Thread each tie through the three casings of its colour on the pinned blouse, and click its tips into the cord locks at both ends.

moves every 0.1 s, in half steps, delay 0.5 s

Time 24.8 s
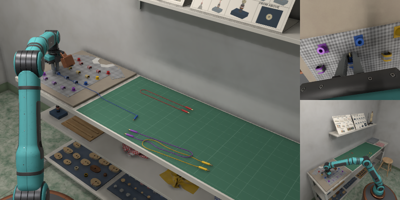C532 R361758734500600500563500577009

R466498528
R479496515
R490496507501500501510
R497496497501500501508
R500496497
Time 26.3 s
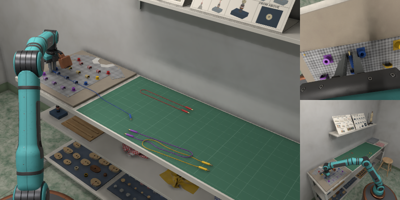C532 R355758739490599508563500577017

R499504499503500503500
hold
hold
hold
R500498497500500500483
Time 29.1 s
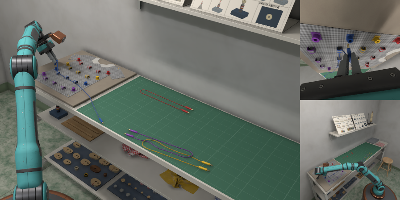C532 R361744743558580483529500596009

hold
R500504497
hold
R500498497
hold
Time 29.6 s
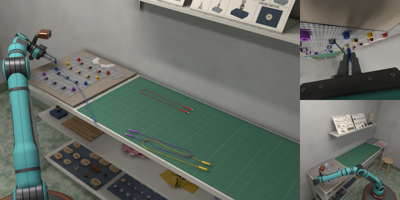C532 R359743745589545492509500600009

hold
R499502499
R499508499
R499514499
R499516499
R500518497
R500520497
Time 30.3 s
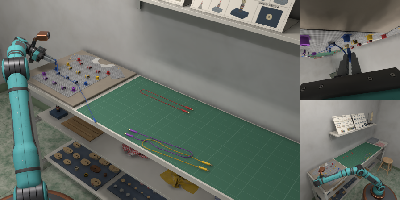C532 R359745746590542493508500600009

R500524497
R501526499
R501522499
hold
hold
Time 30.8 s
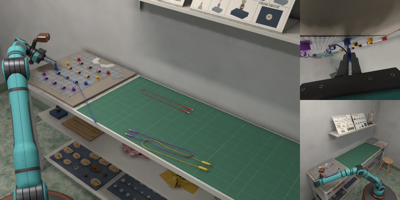C532 R359748746590542493508500600009

hold
R500514497
R500512497
R500504497
R500494497
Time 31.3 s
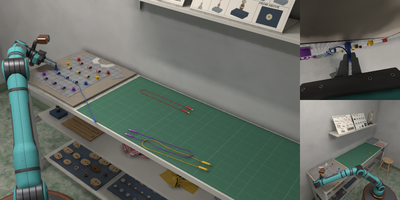C532 R359750746591541493507500600009

hold
R500492497
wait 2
R500494497500500500515
R497492497501500501500
R490474498501500507500
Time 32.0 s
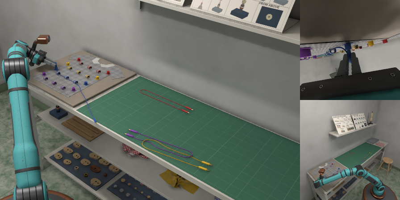C532 R359750746591542493508500600009

R483454500503500517506
R494438494504498535500
R514438486503492552500
R545452463502478557500
R562472440501464550500
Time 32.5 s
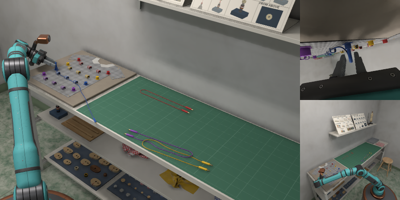C532 R359750746590543493508500600024

R575488422498454541500
R581492414496448537500
R585494412492446538500
R589494408489444538500
R592494406485442537500
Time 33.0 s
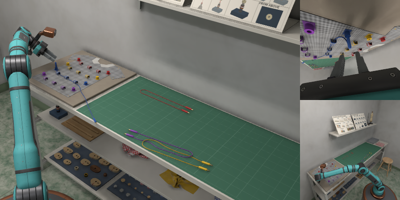C532 R361739744575566498503501600030

R595494403484440535500
R599492401478440535500
R604492400474438533500
R605492399470436529500
R608494396467434526500
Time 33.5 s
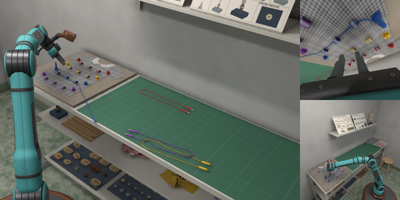C532 R379738726547586518464501593030

R609494395464436523500
R612494395463438519500
R614492393464440515500
R615492392464442509500
R617492393466444505500
